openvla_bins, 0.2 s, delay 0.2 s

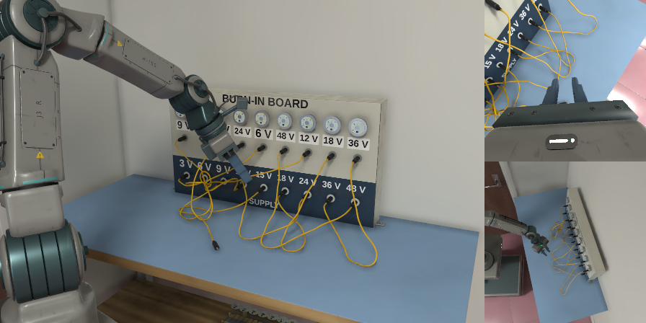R 5 30 1125, 54 78 33, 17 29 -94, 26. Base. Camera 545, -2 -96 -29

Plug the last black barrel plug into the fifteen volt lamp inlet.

123 131 141 129 171 138 60 128 128 128
